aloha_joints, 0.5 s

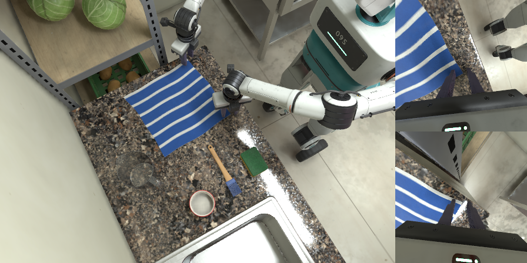R joints 107 47 -118 84 -79 76 -85, 529 -328 14, 2 -4 -100, -89 -46 0, 36. L joints 109 -5 -123 67 -57 68 -46, 499 -42 14, 0 -1 -100, -96 28 0, 36. Torso joints 372. Camera 781 293 1147, -12 -27 -95, -88 48 -3
[1.898, -0.089, -2.147, 1.173, -0.990, 1.180, -0.805, 0.28, 1.864, 0.823, -2.065, 1.464, -1.386, 1.328, -1.475, 0.28, 0.372]

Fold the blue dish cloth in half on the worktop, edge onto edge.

[1.884, -0.098, -2.148, 1.147, -0.989, 1.188, -0.818, 0.14, 1.854, 0.818, -2.064, 1.453, -1.388, 1.321, -1.484, 0.14, 0.371]
